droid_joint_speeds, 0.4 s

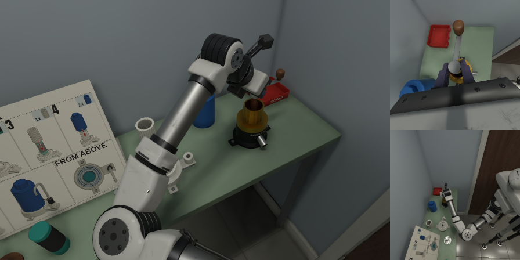R joints -35 87 63 109 80 78 5, 693 -259 183, 10 -62 -78, -99 -16 -1, 27. Torso joints 535. Camera 349 152 601, 58 -35 -73, -58 -81 -7

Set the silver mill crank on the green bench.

[0.07, 0.24, -0.01, 0.08, 0.00, 0.07, -0.37, 1.00, 0.000]
